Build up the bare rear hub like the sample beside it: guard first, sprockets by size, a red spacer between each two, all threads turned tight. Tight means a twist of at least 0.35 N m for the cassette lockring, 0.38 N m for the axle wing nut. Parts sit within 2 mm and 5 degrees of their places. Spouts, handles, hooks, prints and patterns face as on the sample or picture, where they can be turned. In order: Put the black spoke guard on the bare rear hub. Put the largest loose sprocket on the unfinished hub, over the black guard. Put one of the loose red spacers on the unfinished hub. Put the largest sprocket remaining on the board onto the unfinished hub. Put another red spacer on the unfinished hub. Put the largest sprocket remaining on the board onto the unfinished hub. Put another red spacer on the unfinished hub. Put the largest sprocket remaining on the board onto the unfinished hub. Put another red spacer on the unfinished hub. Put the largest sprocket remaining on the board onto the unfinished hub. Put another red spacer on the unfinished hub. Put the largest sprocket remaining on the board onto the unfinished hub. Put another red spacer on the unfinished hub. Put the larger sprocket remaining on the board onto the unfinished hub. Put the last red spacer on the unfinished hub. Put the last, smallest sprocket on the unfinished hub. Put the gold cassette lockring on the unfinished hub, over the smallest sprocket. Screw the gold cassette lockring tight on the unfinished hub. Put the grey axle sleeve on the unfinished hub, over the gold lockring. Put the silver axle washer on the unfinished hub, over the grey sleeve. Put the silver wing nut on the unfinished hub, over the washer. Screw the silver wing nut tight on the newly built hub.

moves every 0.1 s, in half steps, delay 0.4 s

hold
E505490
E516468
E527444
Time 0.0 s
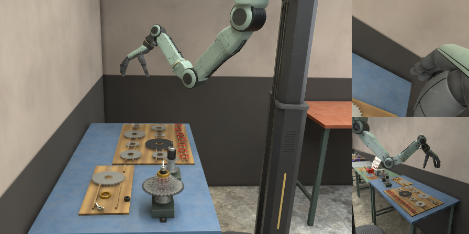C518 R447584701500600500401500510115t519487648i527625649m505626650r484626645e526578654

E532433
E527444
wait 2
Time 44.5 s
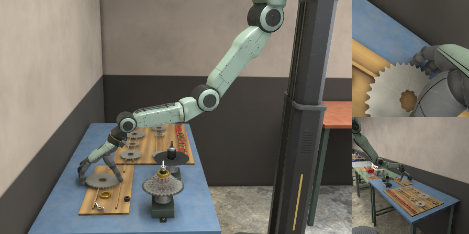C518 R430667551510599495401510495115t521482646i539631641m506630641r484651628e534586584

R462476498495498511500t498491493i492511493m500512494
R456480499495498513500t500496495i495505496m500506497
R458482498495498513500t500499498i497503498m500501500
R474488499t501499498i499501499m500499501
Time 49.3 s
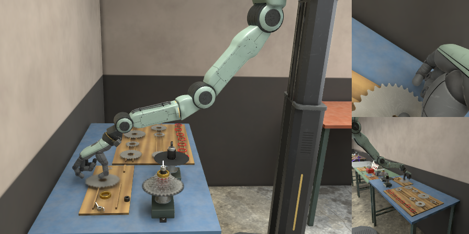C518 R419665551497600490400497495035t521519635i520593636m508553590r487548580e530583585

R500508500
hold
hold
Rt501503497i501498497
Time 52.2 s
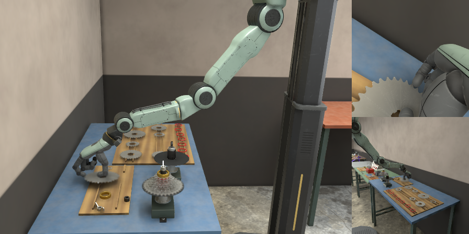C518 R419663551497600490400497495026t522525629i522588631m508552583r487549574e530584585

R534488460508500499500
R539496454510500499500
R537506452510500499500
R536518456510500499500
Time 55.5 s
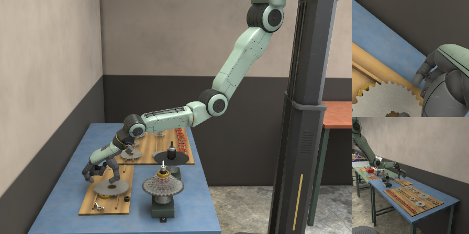C518 R434660537498600501400498494035t521519635i521593636m508552590r487548580e542590578

hold
hold
Rt500494504i499509502m500502506r500500501
Rt501475509i501527501m498515527r499501515
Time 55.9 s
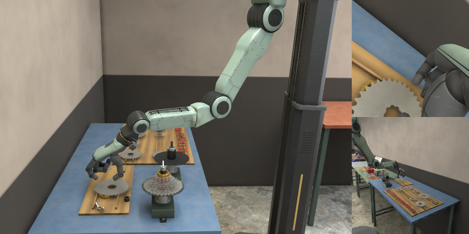C518 R437658537498600501400498494035t521519635i521593636m508552590r487548580e545592579

Rt500454504i504546497m497556545r497529546
Rt499450490i506545492m497586533r495582550
Rt496462484i506534489m499586508r497601525
Rt498481486i503517491m501552491r500574498
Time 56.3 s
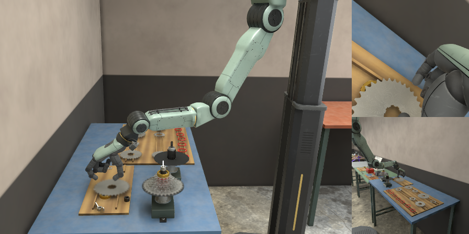C518 R437658537498600501400498494037t521518636i521595637m508553591r487548580e545592579

Rt500492492m501521492r502531490
Rt501498496r501512493
Rm500502499
R502498500t500502501i500499502m500499502r500501501
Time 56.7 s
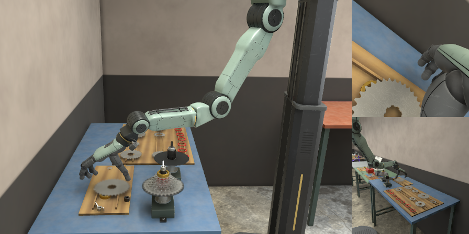C518 R437658537498600501400498494115t519461632i527651629m505644632r482635633e545592579

R508494503498508500500t500506504i500495505m500495505r500494506
R515492505496518500500t500508508i500492508m500491508r500490509
R523502506494520503500t500510509i500489509m500489509r500489509
R525514506496518502500t500511509i500489509m500489509r500493506
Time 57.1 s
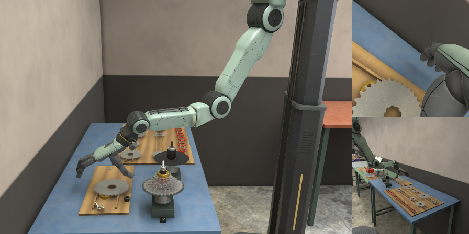C518 R437658537498600501400498494115t520457626i527655626m505655627r484655623e545592579

R521524504498510500500t500506505i500498501m500499500
R510522501t500510506i500494502m500498500r500498502
R504514502t500495497i500498502m500498502
R502506502t500497498r500498502
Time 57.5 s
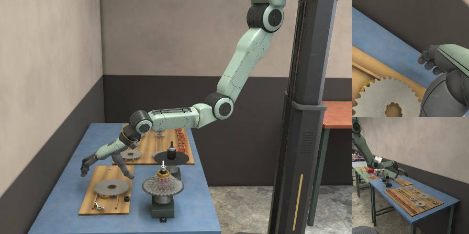C518 R440658538497600498400497507115t520466635i527645635m505645636r484644633e550595580

Rt500497497i500499502m500497503
Rt500502500
Rt500503502
Rt500511505i500492503m500495501
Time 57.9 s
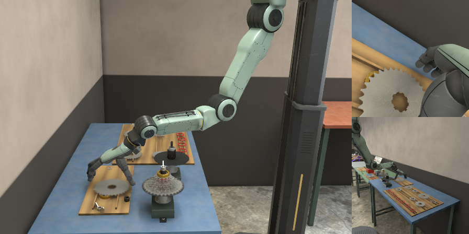C518 R443661538496600498401497510115t520471639i527640639m505642639r484641636e551595580

R500512500t500502501i501500500m499500500
R502522502t500499500m500501500
R500522502i500504499
R498518500
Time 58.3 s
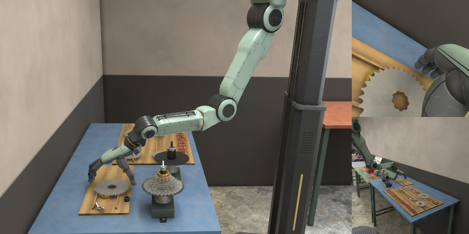C518 R443662538496600498401497509115t520472638i527639640m505639641r484640637e551595580

R496512500
R494504499
Rt499500500
hold
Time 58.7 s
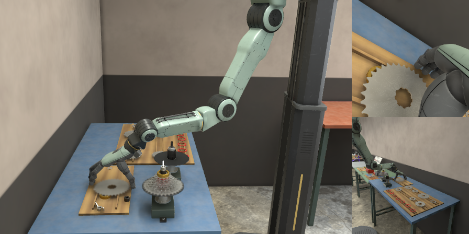C518 R443665539497600498400497509115t520474640i528639640m505639641r484640637e551595580

hold
Ri501496503
Ri501489504
Rt500501500i502489504
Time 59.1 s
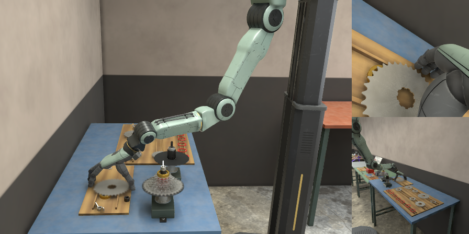C518 R442667538497600498400497509115t519473640i527639641m505639641r484640637e550594580

Ri503489504
Ri504489503
Ri505489503
Ri505489503
Ri504489503
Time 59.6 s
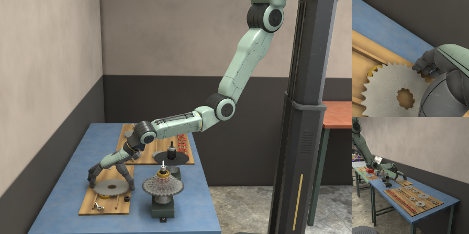C518 R442667538497600498401497509115t519473640i529629645m505639641r484640637e550594580

Ri504488502
Ri504488502
Ri504488502
hold
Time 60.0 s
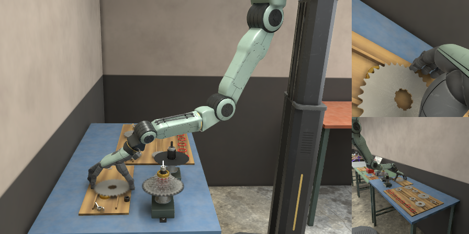C518 R442666539496600498401496510115t519473639i534625646m505639641r484640637e550594580

hold
hold
hold
R500502500
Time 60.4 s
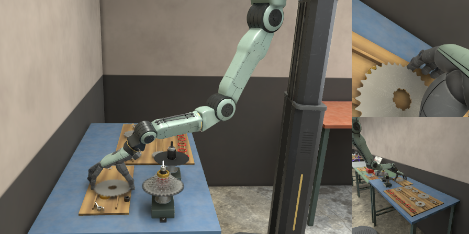C518 R442666539496600498401496510115t518473639i540623646m505639641r484640637e550595580

R500500500
R500496500
R500490500
R500482500
R502478500
R502486500i500496500
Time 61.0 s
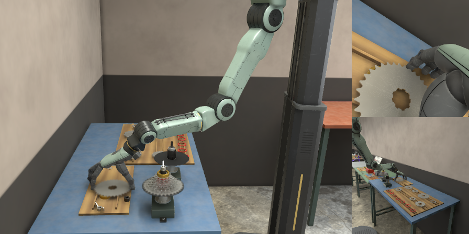C518 R442666539496600498401496510115t518473639i542623647m505639641r484640637e550595580

hold
hold
R498500500
Rt501504503i492514499m500494505r500493505
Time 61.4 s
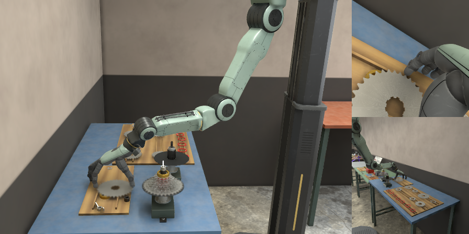C518 R442662538496600498401497510115t519473639i540612649m505639641r484640637e551595580

Rt504503502i489522495m500497502r500497502
Rt501499499i491523494m500501499r500501499
Rt501493496i493519491m500508494r500506495
Rt497490494i496515490m500507494r500509493
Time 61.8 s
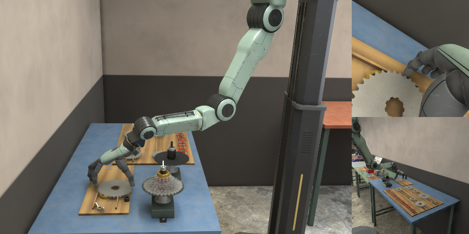C518 R442662538497600498401497509115t519474640i540611648m505639641r484640637e551595580

Rt498489491i498513489m500507493r500507494
Rt499489489i500512489m500512489r500510491
Rt500491490m500509492r500506494
Ri500506494m500509493r500507494
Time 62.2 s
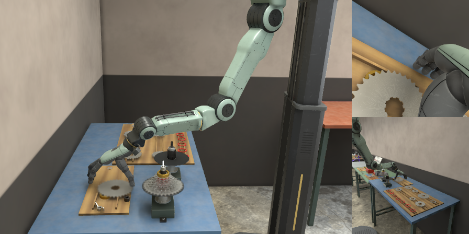C518 R442662539497600498401497509115t521471639i529639640m505641640r484641636e550595580

Rr500506495
R502500498500500502500
R503500492503500508500m500501499
R504502483505498514500r500501499
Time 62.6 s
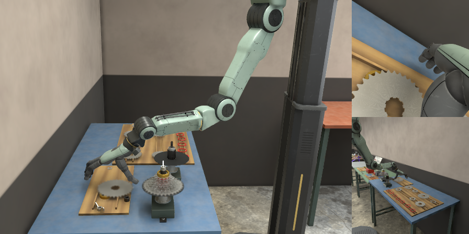C518 R442662539496600498401497509115t519458627i528653628m505653629r484651627e550595580

R506504481508496517500
R508506481506498517500
R505512487503498510500
R502520498
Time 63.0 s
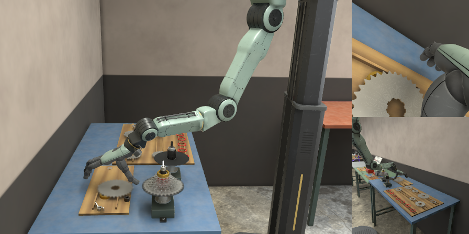C518 R442662537492600499401492509115t518457626i528655626m505656627r484656623e551595580

R496520502500500500500
R494512501
R490504501
R486502501
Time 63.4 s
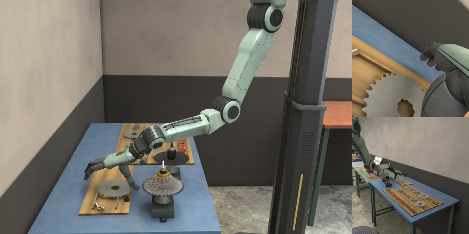C518 R443665534483598503402483507115t518457626i528655626m505656627r484656623e555596579

R486502501t501499499
R490500501
Rt502499499
R498498500
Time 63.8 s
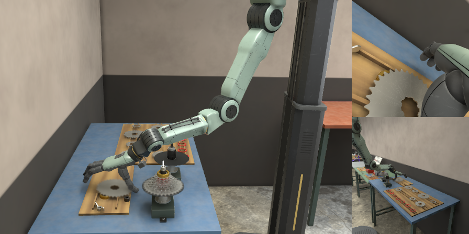C518 R441667534483599503402483507115t518457626i528655626m505656627r484656623e552595578

hold
hold
hold
Rt501500500i503496505m500497505
